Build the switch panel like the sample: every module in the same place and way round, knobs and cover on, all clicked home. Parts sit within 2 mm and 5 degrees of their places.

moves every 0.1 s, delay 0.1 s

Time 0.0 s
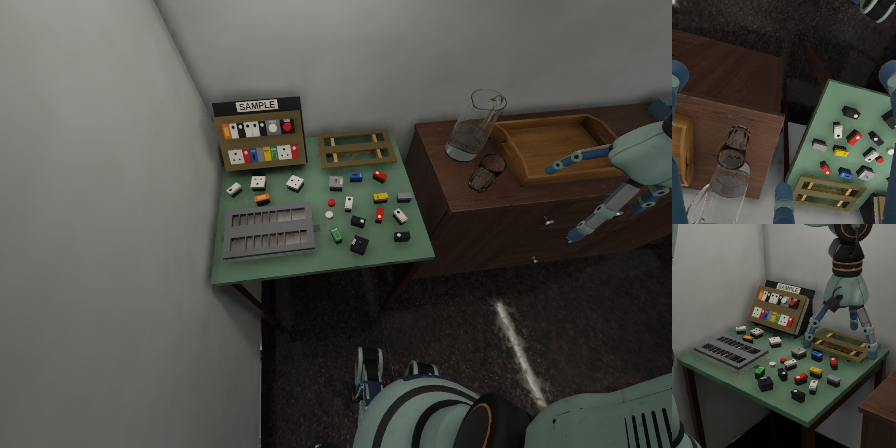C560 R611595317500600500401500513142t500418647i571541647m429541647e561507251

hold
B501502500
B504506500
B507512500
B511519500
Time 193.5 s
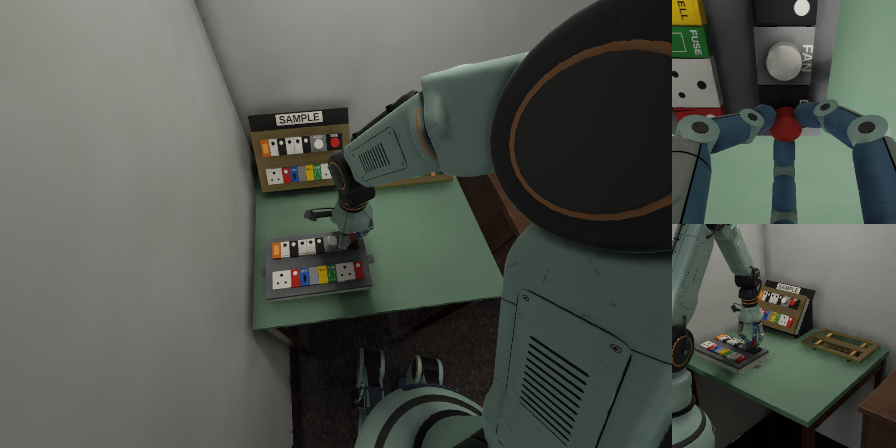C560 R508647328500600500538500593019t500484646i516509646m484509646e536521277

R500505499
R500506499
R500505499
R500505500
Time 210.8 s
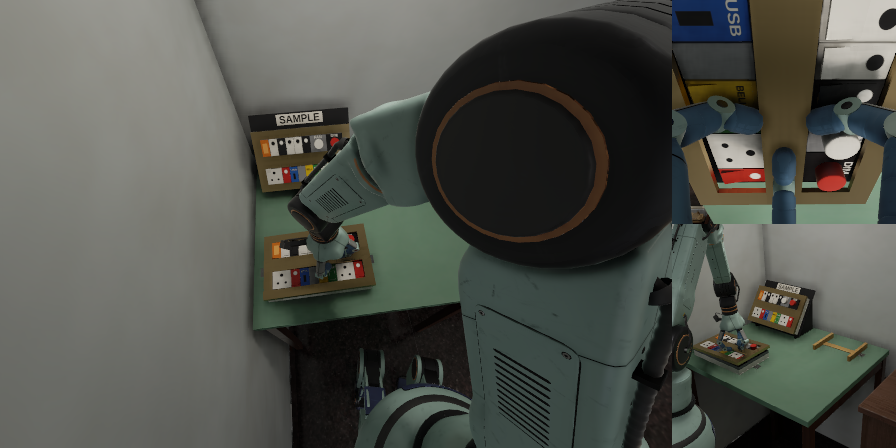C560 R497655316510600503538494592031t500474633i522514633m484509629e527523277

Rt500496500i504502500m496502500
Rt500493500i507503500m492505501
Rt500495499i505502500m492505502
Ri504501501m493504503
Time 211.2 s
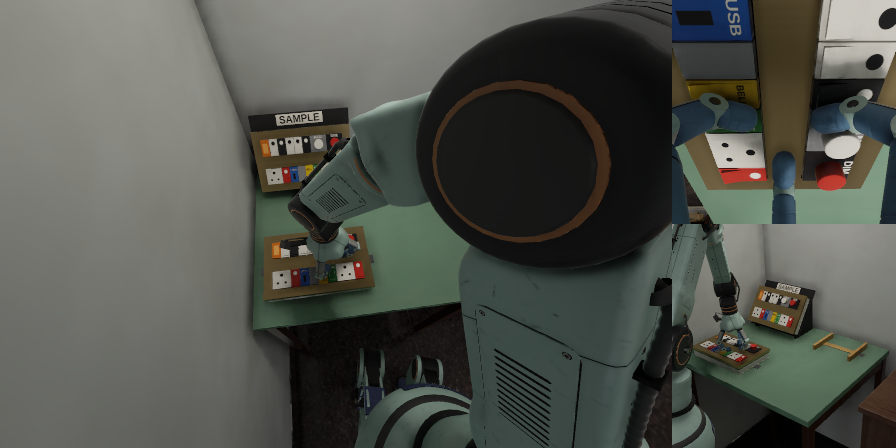C560 R497655316509600503538494592043t500468633i526516633m477513630e527523277

Ri504501501
hold
Rt500501501i505500501
R500499501i505500501
R500498501
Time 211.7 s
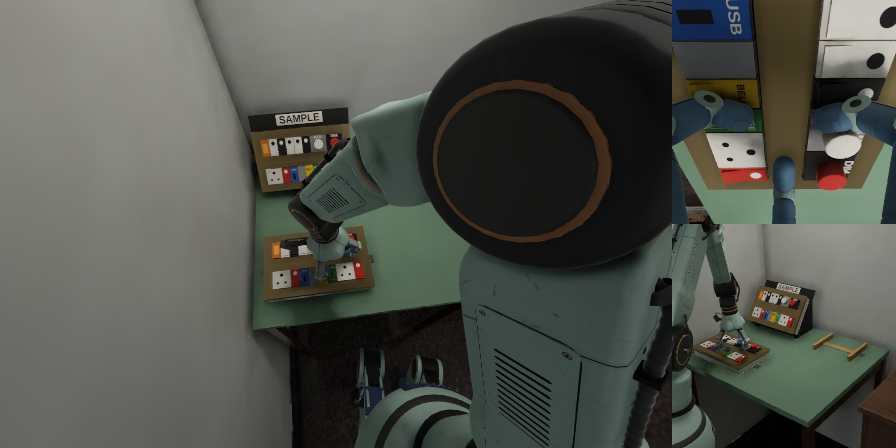C560 R498655316509600503538494592046t500468633i526516633m474515632e527523277

R499496500i505500501
R499493500i505500501
R495488499500500501500i500500499
R487482499499500503500i497500499
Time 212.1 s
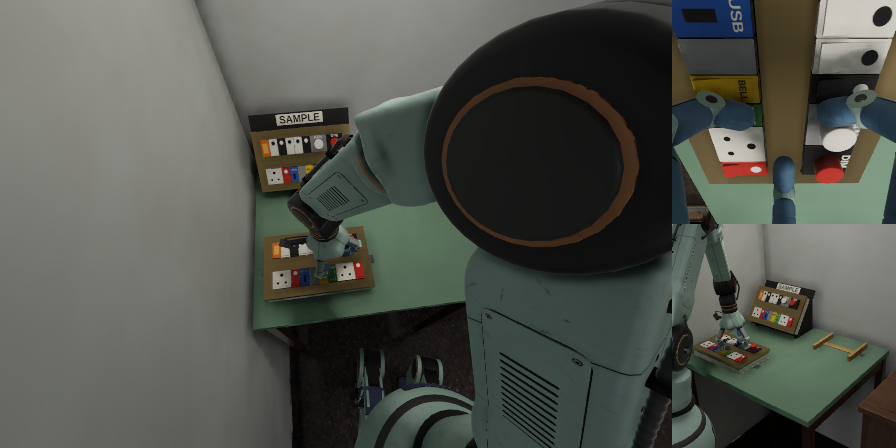C560 R497652316509600503538494592049t500468633i531516634m474515632e528522275

R481482498498500505500
R477486497498500507500
R481493498498500506500i499499500
R491497499
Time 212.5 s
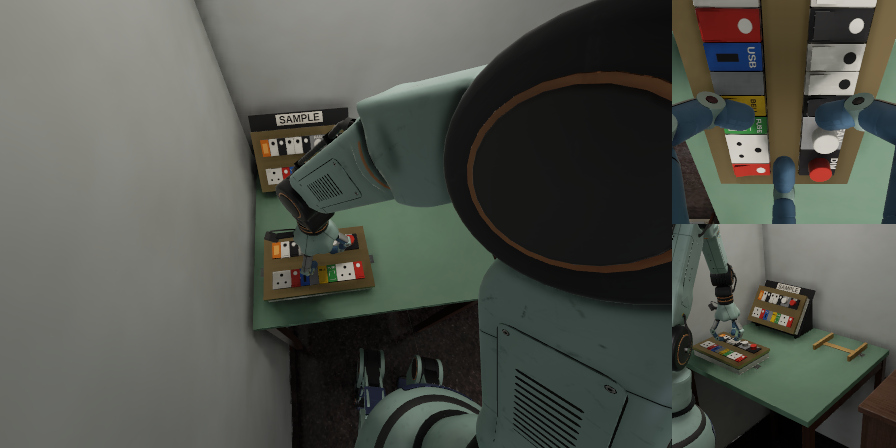C560 R488646315501600500538500592047t500469633i528516633m474515632e528520272

R498500500
R500500500
hold
Rt500498502i501501502m497501503
Rt500488509i511507509m488507510
Rt500473514i526516515m473516515
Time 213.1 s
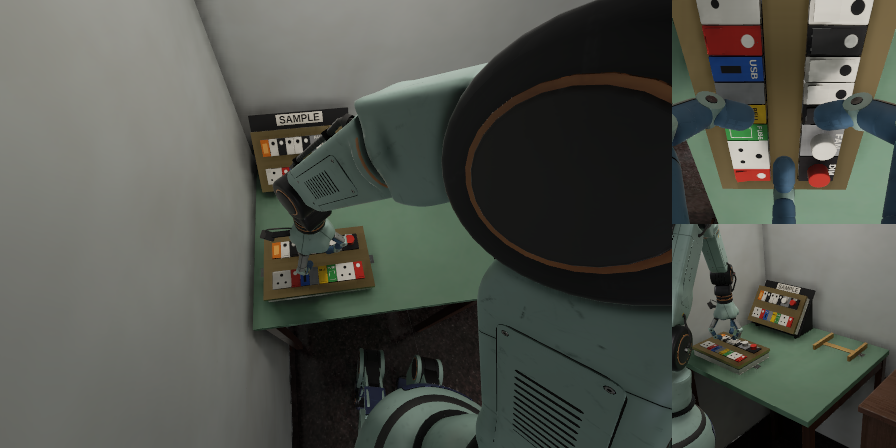C560 R487646315500600500538500592048t500468634i528516633m473515633e528520272

Rt500461512i535520512m465521512
Rt500464504i531518504m469518504
Rt500476499i519511499m481511499
hold
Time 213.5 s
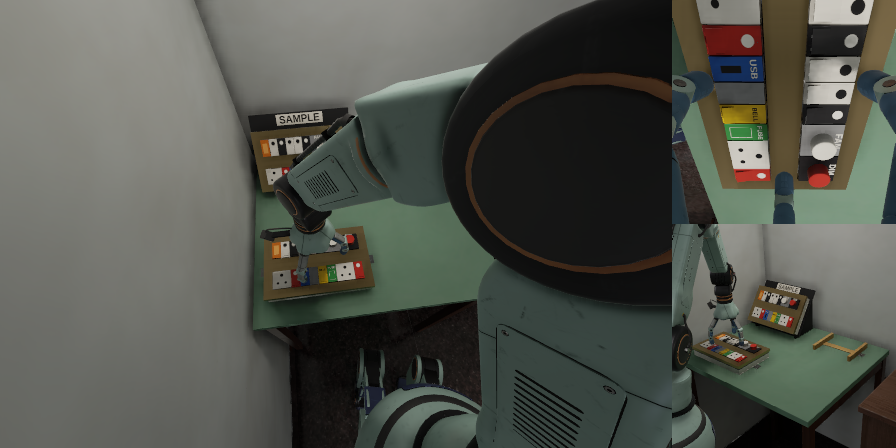C560 R487646315500600500538500592127t500429649i562536648m438536648e528520272

hold
hold
R500506500
R500512500
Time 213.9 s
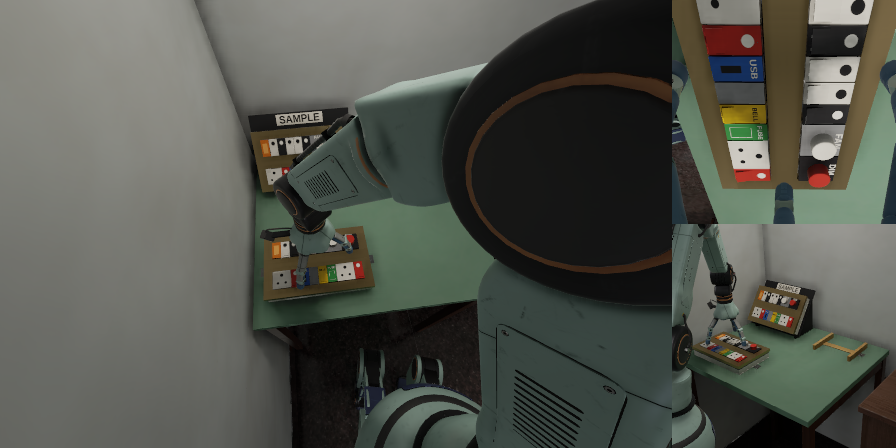C560 R487646315500600500538500592142t500418647i571541647m430541647e528520272

R500516500
R500516500
R500515500
R500513500
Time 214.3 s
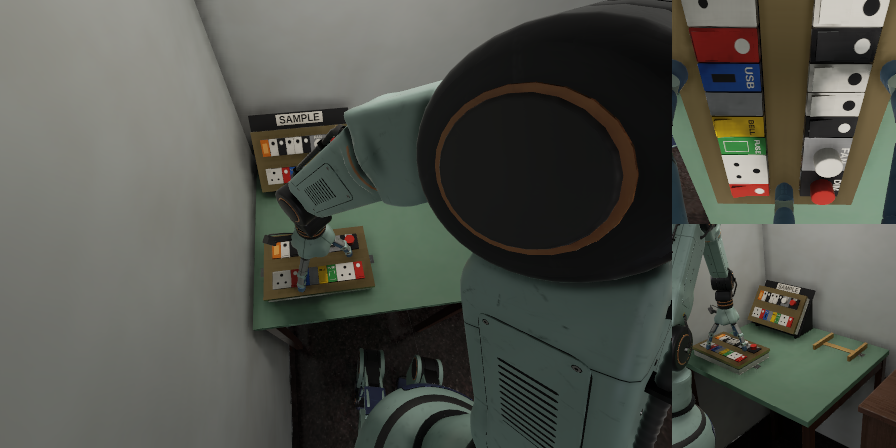C560 R487653315500600500538500592142t500418647i571541647m429541647e525523276

R500512500
R500514500
R500515500
hold
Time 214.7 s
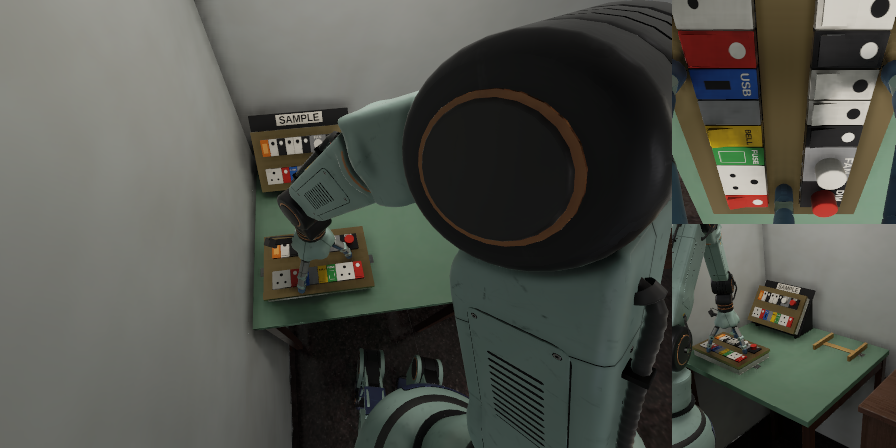C560 R487654316500600501538500592142t500417646i571541646m428541646e524524278

Rt500502501
Ri499499500m501500501
R500511500
R500500500t500503501m502500501
R500485500i499499501
R500469500
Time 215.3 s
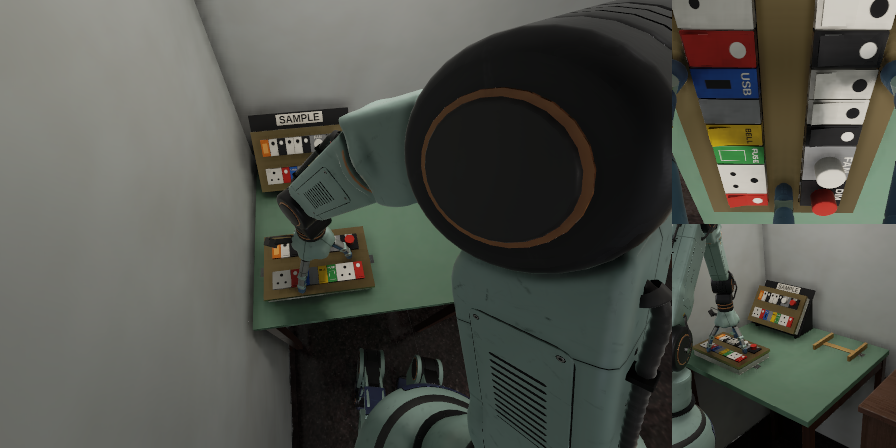C560 R487653315500600500538500592142t500418647i571541646m429541647e525524276

R502459497t500499500m500501500
R508458490m499500500
R515460481i501500500
R523467470
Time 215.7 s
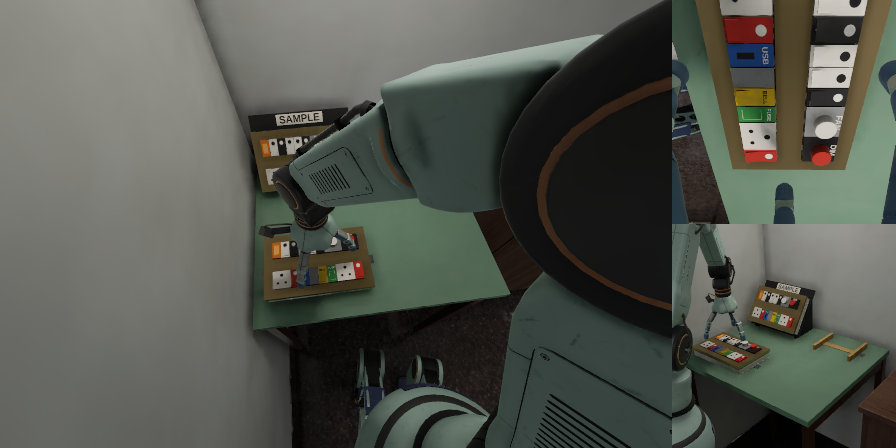C560 R490636312500600500538500592142t500418647i570541647m429541647e532516268

R528477465
R524488471
R516496481
R507500491
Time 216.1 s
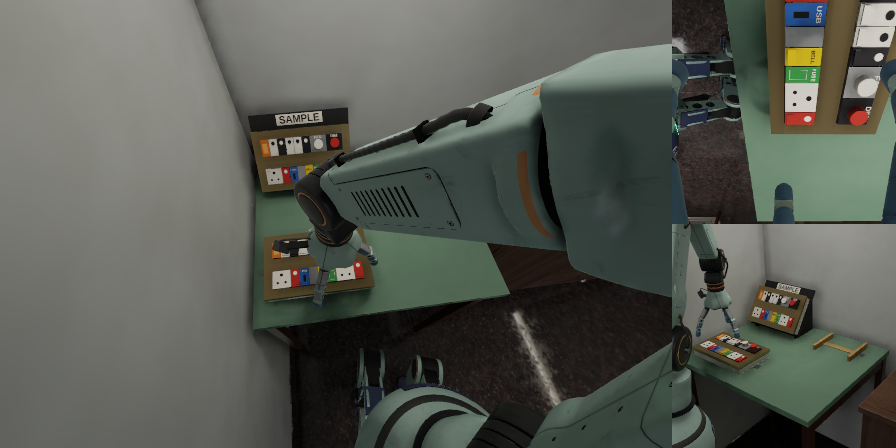C560 R500628299500600500538500592142t500418647i571541647m429541647e545508252

R502501497
hold
hold
hold
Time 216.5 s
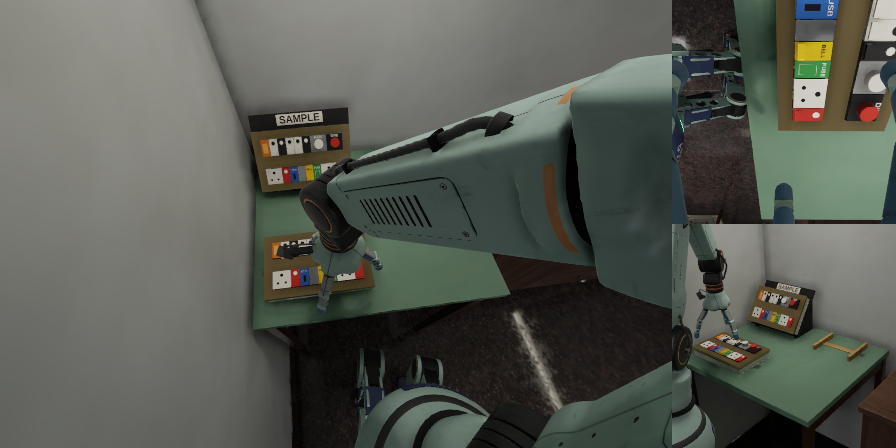C560 R501628298500600500538500592142t500418647i571541647m429541647e545508251

hold
hold
hold
hold
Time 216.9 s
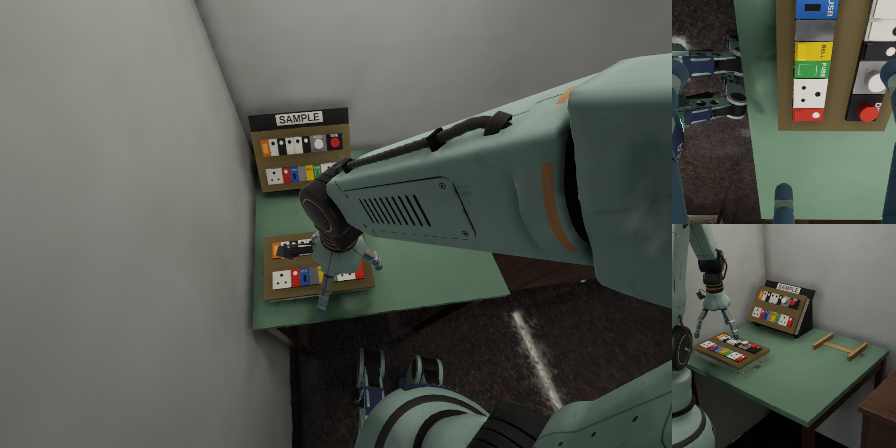C560 R501628298500600500538500592142t500418647i571541647m429541647e545508251

done
